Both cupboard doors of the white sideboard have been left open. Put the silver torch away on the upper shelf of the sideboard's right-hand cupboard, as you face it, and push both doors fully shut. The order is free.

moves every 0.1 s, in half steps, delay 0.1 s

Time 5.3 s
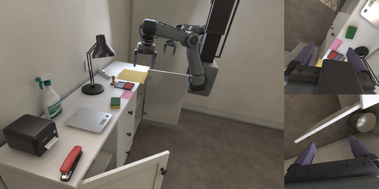C531 R584621668498600499411499545094e662557675 L511589474495600504400496493094e581552511

hold
B501502501
B505507503
B510514505
B515521508
B520528510
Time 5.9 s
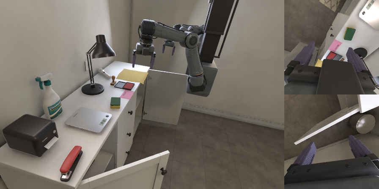C531 R579621664498600499410499544094e659557673 L508589470495600504400496492094e579552508

B524535512
B527540515
B531545517
B534549518
B536552519
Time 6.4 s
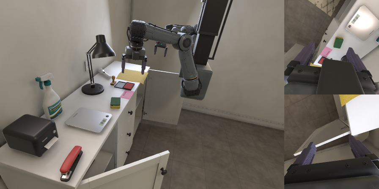C531 R551621640498600499408499539094e629557653 L493589442495600504401496486094e560552484

B537554520
B538556521
B539557521
B539557521
B538556521
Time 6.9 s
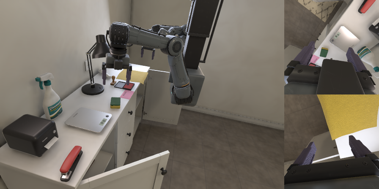C531 R521621611498600499405499532094e602557632 L477589409495600503402496479094e543552459

B537554520
B535551519
B532547517
B529543516
B526538514
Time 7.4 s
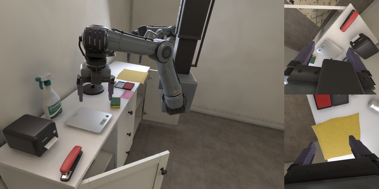C531 R493621579498600499403499525094e571557606 L464589375495600503404496472094e526552429

B522532512
B518525509
B513519507
B509512505
hold
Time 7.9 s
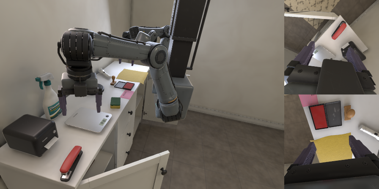C531 R479621562498600499402499521094e555557589 L458589356494600503405496468094e517552411

hold
hold
hold
hold
hold
